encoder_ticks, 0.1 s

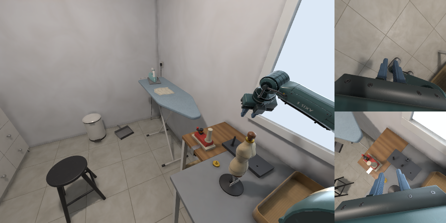R joints 44 78 -30 94 -116 84 40, 486 -552 1123, 40 -25 -88, -52 -85 0, 34. L joints -19 12 3 31 -89 12 -57, 61 353 487, 22 -1 -98, 49 -86 12, 15. Torso joints 498. Base. Camera 114 -29 1450, 81 -28 -51, -33 -95 0
2550,2935,1707,3112,724,3002,2502,34,1830,2184,2079,2406,1038,2188,1400,15,498,0,0,2048

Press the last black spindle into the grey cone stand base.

2547,2939,1708,3116,728,3000,2503,34,1829,2183,2081,2407,1040,2188,1396,15,498,-2,0,2046
